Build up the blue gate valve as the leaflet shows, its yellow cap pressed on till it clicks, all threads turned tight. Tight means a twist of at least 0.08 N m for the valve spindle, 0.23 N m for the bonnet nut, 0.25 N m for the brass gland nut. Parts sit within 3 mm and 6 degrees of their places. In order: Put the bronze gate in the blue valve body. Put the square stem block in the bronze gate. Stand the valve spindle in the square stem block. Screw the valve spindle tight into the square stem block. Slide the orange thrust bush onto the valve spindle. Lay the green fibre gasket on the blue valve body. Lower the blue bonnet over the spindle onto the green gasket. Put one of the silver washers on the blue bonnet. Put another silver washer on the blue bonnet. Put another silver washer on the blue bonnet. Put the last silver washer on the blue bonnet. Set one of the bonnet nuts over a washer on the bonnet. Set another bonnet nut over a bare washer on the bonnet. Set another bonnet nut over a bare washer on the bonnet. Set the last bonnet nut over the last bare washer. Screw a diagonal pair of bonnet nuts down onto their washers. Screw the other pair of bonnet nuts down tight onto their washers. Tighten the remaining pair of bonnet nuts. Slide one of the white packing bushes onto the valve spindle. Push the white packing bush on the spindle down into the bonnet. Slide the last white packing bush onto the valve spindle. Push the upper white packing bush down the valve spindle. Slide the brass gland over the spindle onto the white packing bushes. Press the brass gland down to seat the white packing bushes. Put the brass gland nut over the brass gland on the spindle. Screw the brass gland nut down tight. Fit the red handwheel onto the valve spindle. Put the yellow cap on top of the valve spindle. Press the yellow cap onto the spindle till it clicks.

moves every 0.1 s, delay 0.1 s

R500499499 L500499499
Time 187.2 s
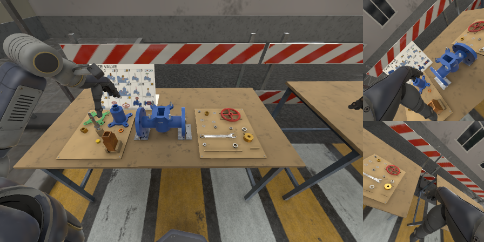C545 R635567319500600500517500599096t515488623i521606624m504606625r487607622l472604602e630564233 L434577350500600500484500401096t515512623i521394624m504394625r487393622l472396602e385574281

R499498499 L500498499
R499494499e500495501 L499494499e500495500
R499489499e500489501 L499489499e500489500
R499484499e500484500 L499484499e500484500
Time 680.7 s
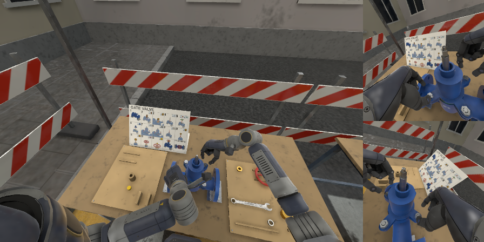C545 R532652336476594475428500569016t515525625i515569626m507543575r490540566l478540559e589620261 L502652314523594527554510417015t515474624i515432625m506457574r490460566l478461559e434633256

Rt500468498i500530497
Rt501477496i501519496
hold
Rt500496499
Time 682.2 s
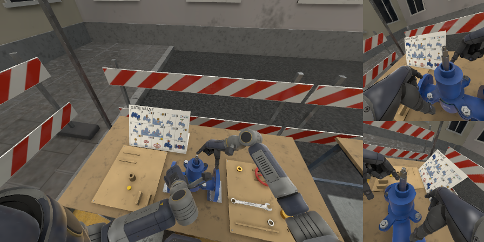C545 R532652336476594475428500569070t515488623i515603625m507543575r490540566l478540559e589620261 L502652314523594527554510417062t515505625i515399625m506457574r490460566l478461559e434633256

hold
Li500499500
hold
hold
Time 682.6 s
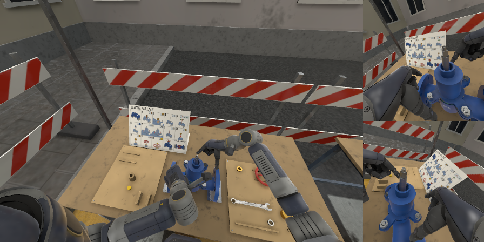C545 R532652336476594475428500569070t515488623i515603625m507543575r490540566l478540559e589620261 L502652314523594527554510417072t515512623i515394623m506457574r490460566l478461559e434633256

hold
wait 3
R498503497t500501500i500498500 L500505500497500498500t500496501i500502500
R496507496t500509501i500490501 L501510501494500496500t500485502i500510502
R497513497t500514501i500488500 L501511501495500496500t501483499i500512502
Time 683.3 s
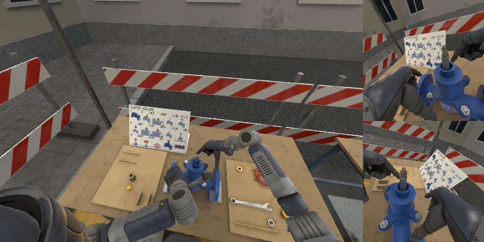C545 R532653336476594475428500569069t515488623i515602625m507543575r490540566l478540559e589620260 L502653314524594525555508417070t515511623i515395624m506457574r490460566l478461559e434633256

R499518498t500514499 L500510500496500497500t500486495i500515495
R499514499t500512493i500491490 L500510500t500489489i500512492
R500507499t500513485i500488482 L500509500499500499500t500490485i500512484
R500502499t501510485i501490484 L499506499t501489488i501511487
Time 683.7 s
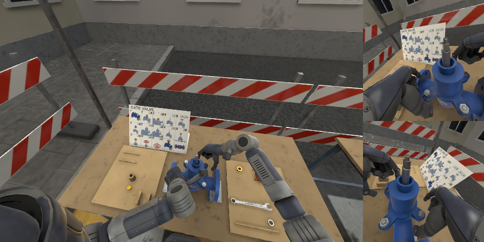C545 R531659335476594475428500569045t515506622i515587623m507543575r490540566l478540559e587622259 L503658315528594519555500416041t515491619i515414621m506457574r490460566l478461559e432633256

Rt501511489i501491491 L499503498t501488492i501510491
Rt501511495i501490498 L500501499t501490497i501510497
Rt501509498i501495500 L500500499t501496499i501505499
Rt501503499i501495500 Li500505500
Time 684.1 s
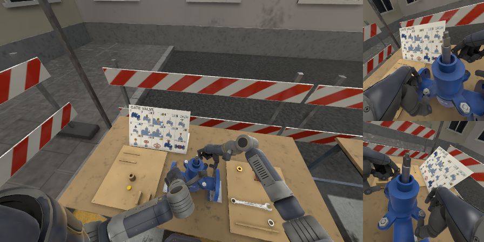C545 R531660335476594475428500569023t516520607i517573607m507543575r490540566l478540559e587622258 L502660315529594519555500416020t516477606i517427608m506457574r490460566l478461559e431632257

Ri500497500 Lt500501500i500503500
Rt500499500i500497500
Rt500502500 Lt500497500
Rt499501500i500498500 Lt500495498i501505498m500500499
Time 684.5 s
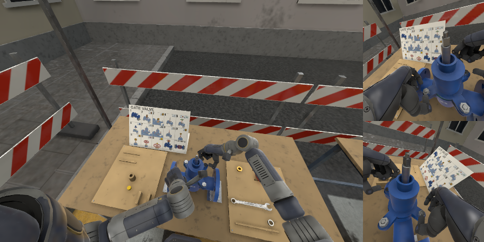C545 R531660335476594475428500569017t517523606i517568608m507543575r490540566l478540559e587622258 L503660315529594519555500416017t517477606i517432608m506457574r490460566l478461559e431632257

Rt500508498i501492497m500500497r500500498l501500499 Lt500497500i500501500m500499500
Rt500502499i500498499m499500500r500501500l501500500 Lt501496499i501505499m500500499
Rt501501501i500502501r500500501 Lt500500501i499498501m500500501
hold
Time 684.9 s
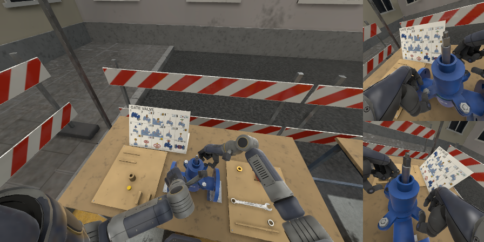C545 R531660335476594475428500569009t517529605i518562606m506543573r490540565l479540559e587622258 L503660315529594519555500416012t517472606i518435607m506457574r490460566l478461559e431632257

Rt500499501
Li500499500
hold
hold
R500505499 L500505499
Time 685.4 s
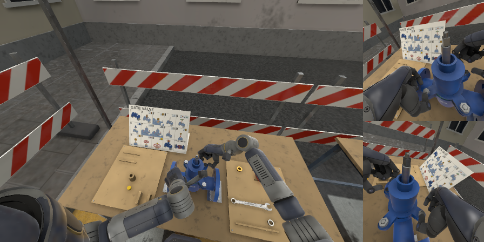C545 R531660335476594475428500569013t517527607i518567608m506543574r490540566l479539559e587622258 L503660315529594519555500416013t517473606i517433607m506457574r490460566l478461559e431632257

R500510500 L500511499
R500511499 L499512500
R500510499 L499509500
R500508499 L500507499
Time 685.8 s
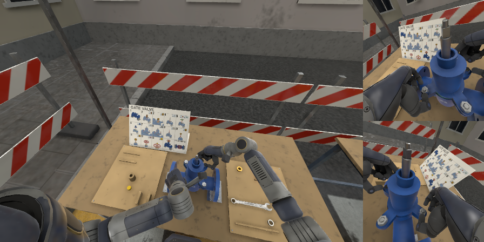C545 R531664335476594475428500569013t517527606i518567608m506543574r490540566l479539559e586623258 L502664315529594519555500416013t517473606i517433607m506457574r490460566l478461559e430632258

R499504499e502499501 L500505499
R500502499
hold
hold
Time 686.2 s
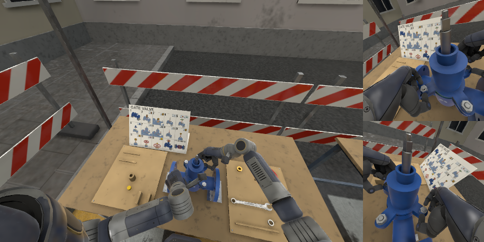C545 R531666335476594475428500569013t517527606i518567608m506543574r490540566l479539559e586623258 L503666315529594519555500416013t517473606i517433607m506457574r490460566l478461559e429632258

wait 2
R499499499t500505500i500495500 Lt501495500i501505500
hold
Ri500495500 Li500505500
Rt500502500i500495500 Lt500498500i500505500
Ri501495500 Li500505500
